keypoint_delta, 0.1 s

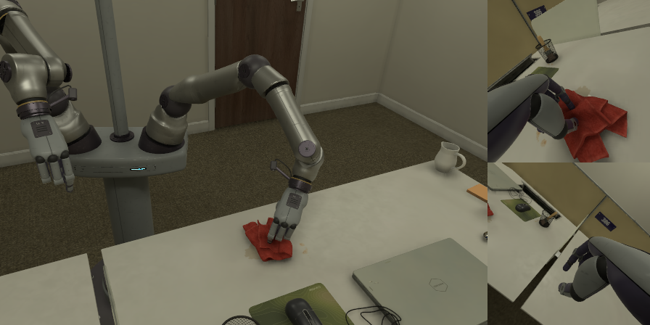R -380 510 716, 0 100 0, 53 0 -85, 7, tips 16 30 137, 24 72 138, 5 37 98, -11 30 88. L 116 753 828, -20 98 4, 26 1 97, 0, tips 18 -35 135, 24 -67 137, 5 -32 88, -11 -28 78. Camera 778, 2 53 85, 100 -4 0

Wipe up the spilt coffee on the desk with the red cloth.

R500500500502500496498500504t500500500i500500500m500500500r500500500 L524502499501500501501500501t499502500i500502501m500500496r500501496
